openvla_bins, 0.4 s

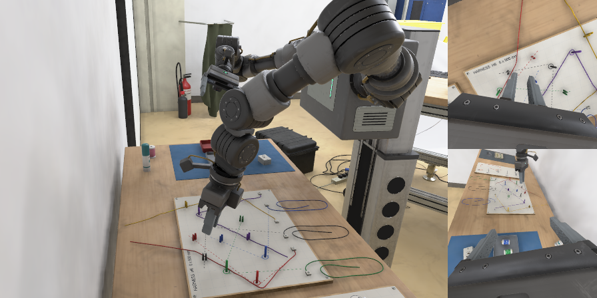R -14 -169 1221, -8 79 -61, -90 -33 -30, 110. L -30 169 818, -25 85 46, 37 -35 86, 22. Camera 548, 2 -92 -38

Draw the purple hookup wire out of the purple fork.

128 128 128 128 128 128 255 196 130 137 143 147 170 51
